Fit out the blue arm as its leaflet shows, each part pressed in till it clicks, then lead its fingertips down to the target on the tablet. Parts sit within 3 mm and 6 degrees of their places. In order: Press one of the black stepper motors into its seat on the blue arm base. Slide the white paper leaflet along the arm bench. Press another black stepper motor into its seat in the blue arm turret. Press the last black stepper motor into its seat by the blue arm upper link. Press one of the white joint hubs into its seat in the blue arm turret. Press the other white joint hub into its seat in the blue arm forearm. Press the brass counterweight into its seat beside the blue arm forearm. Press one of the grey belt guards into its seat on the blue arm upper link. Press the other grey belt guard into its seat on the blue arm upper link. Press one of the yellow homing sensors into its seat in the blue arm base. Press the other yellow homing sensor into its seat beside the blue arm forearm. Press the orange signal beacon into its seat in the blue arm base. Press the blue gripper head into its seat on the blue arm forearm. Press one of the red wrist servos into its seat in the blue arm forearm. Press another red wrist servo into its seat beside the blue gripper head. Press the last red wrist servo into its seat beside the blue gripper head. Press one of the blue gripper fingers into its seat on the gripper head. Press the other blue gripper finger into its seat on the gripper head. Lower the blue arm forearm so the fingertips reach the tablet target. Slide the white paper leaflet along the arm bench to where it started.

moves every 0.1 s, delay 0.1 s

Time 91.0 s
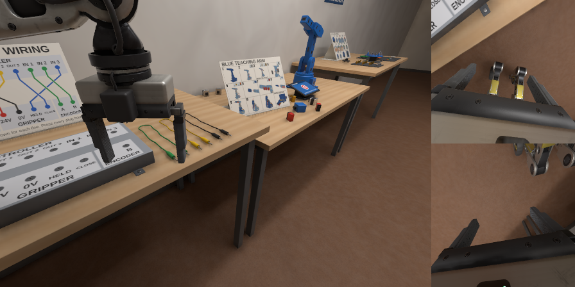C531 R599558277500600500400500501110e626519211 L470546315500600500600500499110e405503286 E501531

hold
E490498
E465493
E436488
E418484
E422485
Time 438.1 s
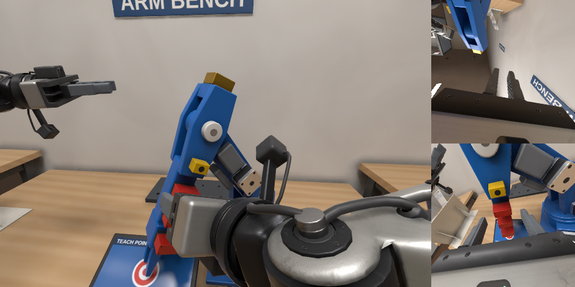C520 R490545312452536580586536535072e585506269 L445505355598495517483489598019e381537281 E520520

R509474482508500506500
R506481487506500505500
R503490493504500503500
R501496498
hold
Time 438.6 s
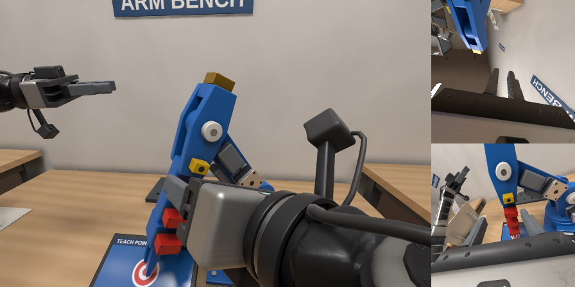C520 R494534304450524583583540539072e591504264 L445505355598495517483489598019e381537281 E520520

hold
B499500500
B491500500
B476500500
B460500500
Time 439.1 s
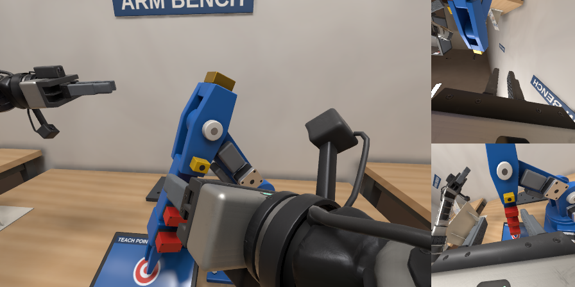C520 R494534304450524583583540539072e592504264 L445506355598495517483490598019e381537281 E520520

R499499498500500500500 B450500500
B449500500
R500500500 B455500500
B467500500
B484500500
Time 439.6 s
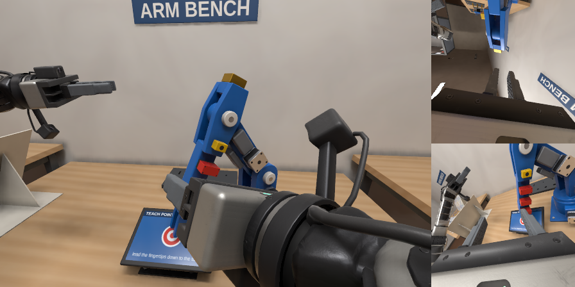C520 R494534305450524583583540539072e592504266 L445505355598495517483489598019e382537283 E520520

B497500503
B503500508
B502500515
B500500522
B499500529
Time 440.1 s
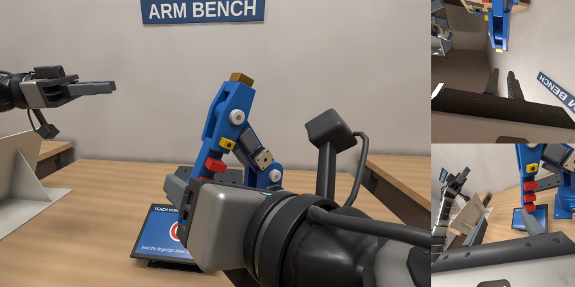C520 R494534304450524583583540539072e592504263 L445505355598495517483489598019e381537281 E520520

L499500499 B500500536
B500500542
R499500500 L499500500 B500500548
B499500554
B500500559
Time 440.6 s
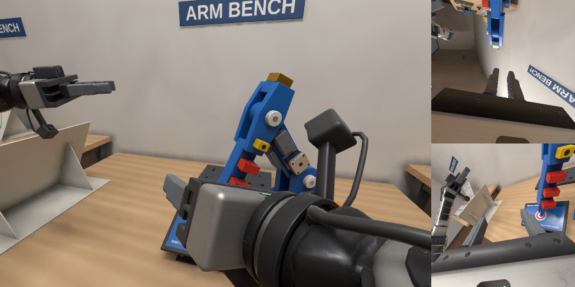C520 R494534304450524583583540539072e592504262 L445505355598495517483489598019e382537283 E520520

B500500564
L500500500 B500500569
B500500573
B500500576
L500500500 B500500579
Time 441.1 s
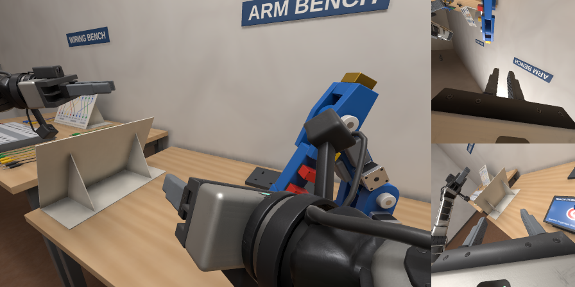C520 R494534304450524583583540539072e592504261 L445505355598495517483489598019e383537284 E520520

B500500582
B500500584
B500500585
B500500586
B500500586
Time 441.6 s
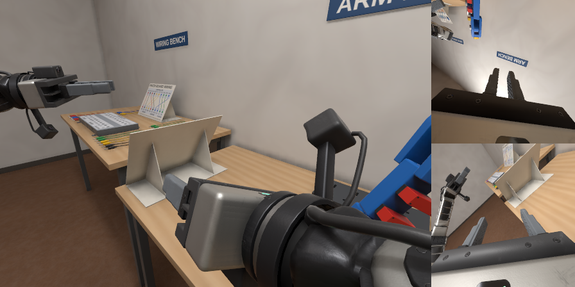C520 R494534304450524583583540539072e593504261 L445505355598495517483489598019e383537284 E520520

B500500585
B500500584
B500500583
B500500582
B500500579
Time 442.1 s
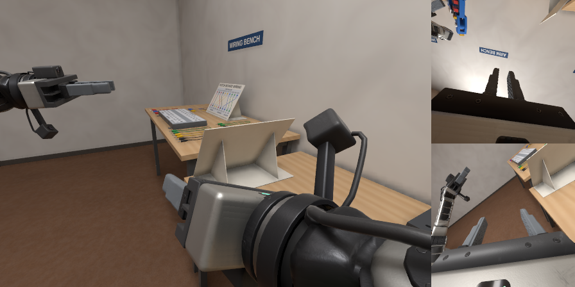C520 R494534304450524583583540539072e593504261 L445505355598495517483489598019e383537284 E520520

B500500575
B500500572
B500500568
B500500563
B500500557
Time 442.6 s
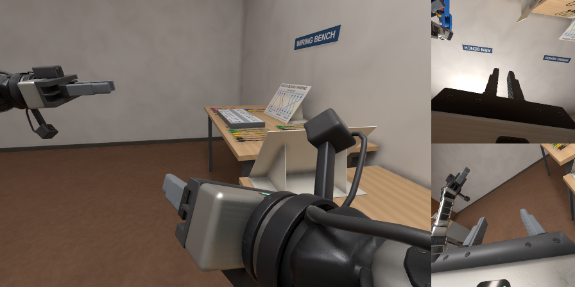C520 R494534304450524583583540539072e592504261 L445505355598495517483489598019e382537283 E520520

B500500552
B500500547
L501500500 B500500541
B500500534
B500500527
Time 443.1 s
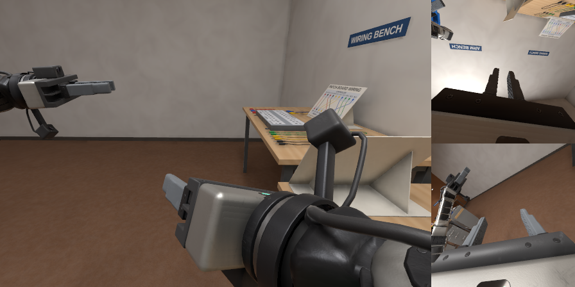C520 R494534304450524583583540539072e592504263 L445505355598495517483489598019e382537282 E520520

B500500520
R501500500 B500500514
L501500501
B505500502
B515500500
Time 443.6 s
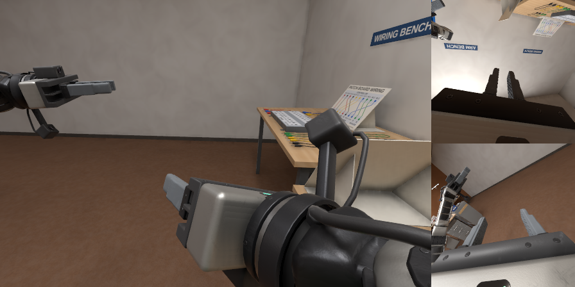C520 R494534304450524583583540539072e591504264 L445505355598495517483489598019e381537280 E520520

B529500500
B542500500
L501501501 B552500500
B559500501
B562500501
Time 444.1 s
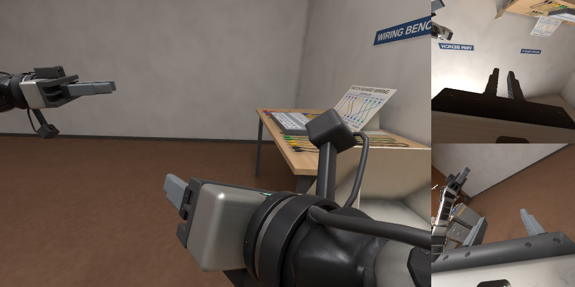C520 R494534304450524583583540539072e590504261 L445505355598495517483489598019e380537278 E520520

B563500500
B559500500
B553500500
B543500500
B532500500
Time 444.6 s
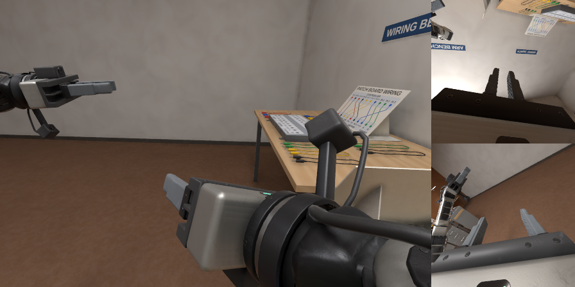C520 R494534304450524583583540539072e591504261 L445506355598495517483490598019e380537278 E520520

B519500500
hold
hold
hold
hold
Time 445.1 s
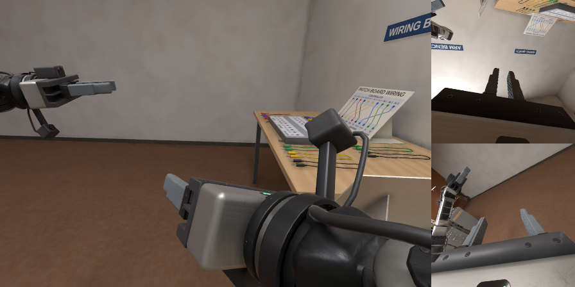C520 R494534305450524583583540539072e592504264 L445505355598495517483489598019e381537281 E520520

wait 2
E496500
E480501
E453503
E421505
E391506
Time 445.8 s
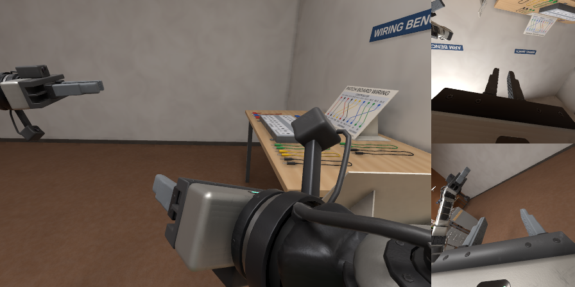C520 R488534304444524579580540545072e589504270 L436505351597495524476489596019e378537272 E516520

E366508
E349509
E340509
E341509
E352509
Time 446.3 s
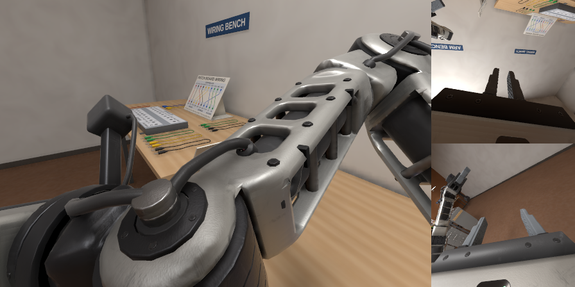C522 R442533279406524525533540586072e541503317 L372504282559495580420489559019e377536184 E476523

E371508
E398506
E430504
hold
hold
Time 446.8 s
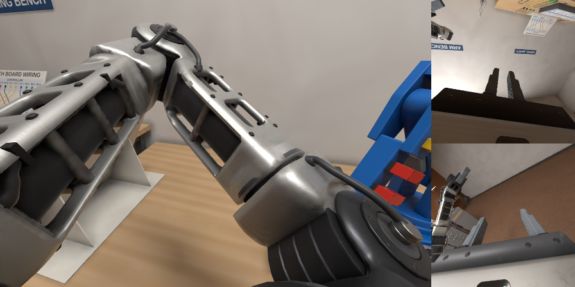C524 R422532235409524465476540589072e480502324 L364504196501495600401489500019e426535120 E440525

hold
hold
hold
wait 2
B499500497
B499500488
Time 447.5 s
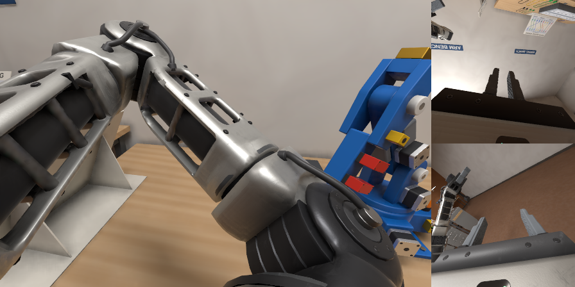C525 R422532228413524457468540586072e471502322 L367503184492495600401489491019e436535114 E435525

B500500474
R500500501 L500500501 B500500459
L499500502 B500500446
B500500437
R500500501 L500500501 B500500430
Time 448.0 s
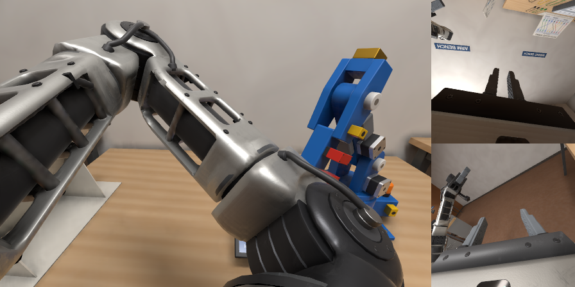C525 R422532228413524457468540586072e469502321 L367503185492495600401489491019e439535112 E435525

L500500501 B500500427
B500500427
B500500430
B500500436
B500500445
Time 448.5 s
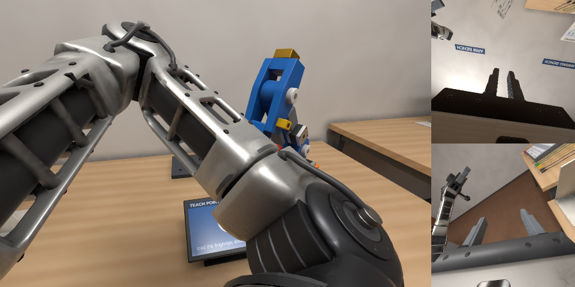C525 R422532229413524457468540586072e469502321 L367503185492495600401489492019e439535112 E435525

L500500499 B500500457
R500500499 B500500470
L500500498 B500500485
hold
R500500499 L501500498
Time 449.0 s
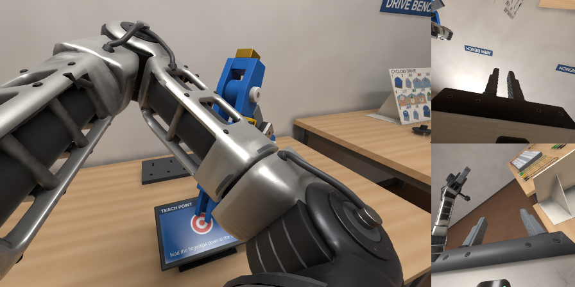C525 R422532228413524457468540586072e471502322 L367503184492495600401489491019e436535114 E435525

hold
L500500500
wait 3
E504500
E524500
E554500
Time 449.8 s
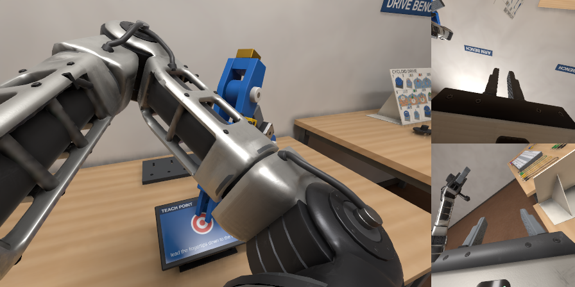C525 R422532229413524457469540586072e472502322 L367503185492495600401489492019e436535114 E435525

E584500
E600500
E594500
E567500
hold
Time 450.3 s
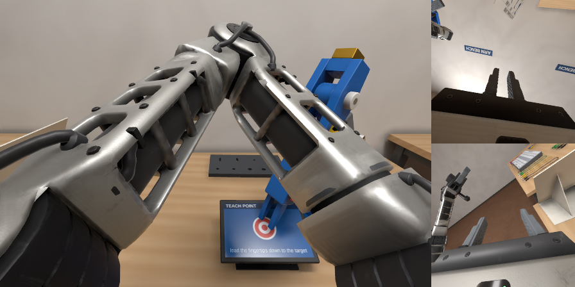C525 R427532255403524489500540592072e505502326 L360503232526495596404489525019e401535142 E455525

hold
hold
hold
hold
hold
R496499507500500501500
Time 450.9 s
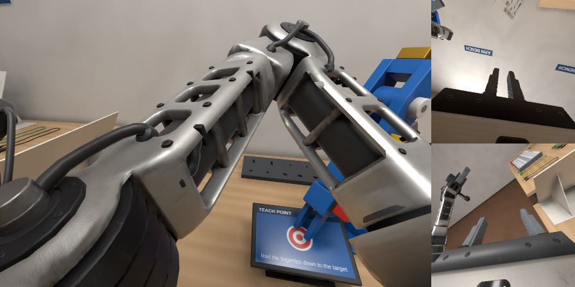C525 R433532267403524507516540590072e522502324 L363503256543495590410489542019e388535161 E465525

R491498514500499503500
R488497517500497506500
R486494515501495509500
R482490514503492514500
R480488513504489517500
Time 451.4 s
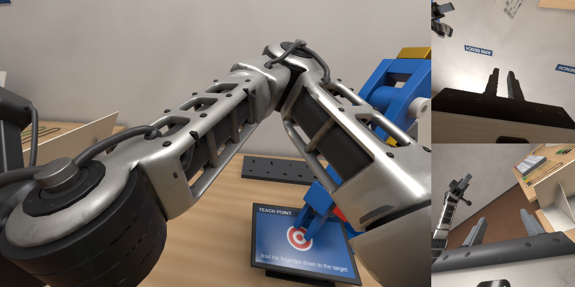C525 R428530273401516503509540591072e526508328 L363503256543495590410489542019e388535161 E465525

R479487513507487519500
R480485512511486521495
R482486511515486521500
R484488511518487520496
R485490510521488517500
